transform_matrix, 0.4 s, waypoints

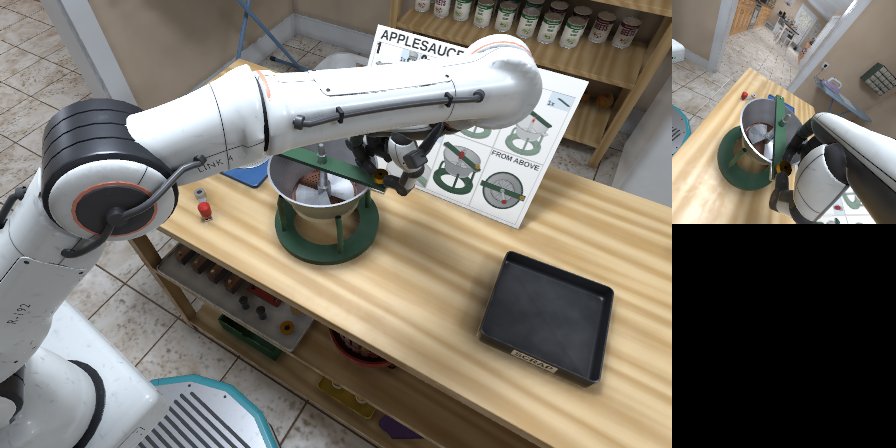R 657 -192 181, 2 4 -100, 15 99 4, 8, tips 25 46 154, 26 86 157, 9 64 89, -15 61 80, -31 59 72. Base. Camera 212 -465 729, 46 40 -79, 62 -79 -3
matrix: -0.989 0.147 0.018 0.657 0.147 0.988 0.038 -0.192 -0.012 0.041 -0.999 0.181; gripper: 0.008; thumb: 0.025 0.046 0.154; index: 0.026 0.086 0.157; middle: 0.009 0.064 0.089; ring: -0.015 0.061 0.080; little: -0.031 0.059 0.072
base: 0.000 0.000 0.000

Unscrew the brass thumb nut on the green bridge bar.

matrix: -0.999 -0.032 -0.011 0.656 -0.033 0.999 0.040 -0.191 0.009 0.040 -0.999 0.180; gripper: 0.000; thumb: 0.027 0.059 0.149; index: 0.028 0.072 0.150; middle: 0.009 0.063 0.089; ring: -0.015 0.061 0.079; little: -0.030 0.059 0.073
